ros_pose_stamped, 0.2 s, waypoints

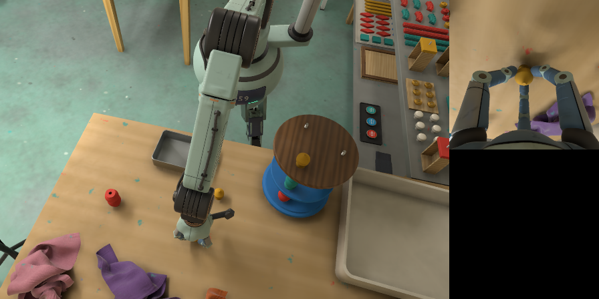R 541 -216 29, 0 -1 -100, 92 -40 0, 27, tips 0 -22 146, 18 11 146, -18 11 146. Base. Camera 828 -226 962, -51 12 -85, 13 99 6
pose: {position: {x: 0.5406, y: -0.2155, z: 0.0289}, orientation: {x: 0.838, y: 0.546, z: -0.002, w: 0.003}}
gripper: {position: 0.0269}
thumb: {thumb_x: 0.0000, thumb_y: -0.0217, thumb_z: 0.1459}
index: {index_x: 0.0184, index_y: 0.0108, index_z: 0.1462}
middle: {middle_x: -0.0184, middle_y: 0.0108, middle_z: 0.1462}
base: {forward: 0.0000, left: 0.0000, turn_left: 0.000}

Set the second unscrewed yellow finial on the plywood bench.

pose: {position: {x: 0.5404, y: -0.2153, z: 0.0294}, orientation: {x: 0.836, y: 0.549, z: -0.002, w: 0.003}}
gripper: {position: 0.0125}
thumb: {thumb_x: 0.0000, thumb_y: -0.0212, thumb_z: 0.1454}
index: {index_x: 0.0174, index_y: 0.0108, index_z: 0.1457}
middle: {middle_x: -0.0174, middle_y: 0.0103, middle_z: 0.1457}
base: {forward: -0.0006, left: 0.0003, turn_left: 0.000}
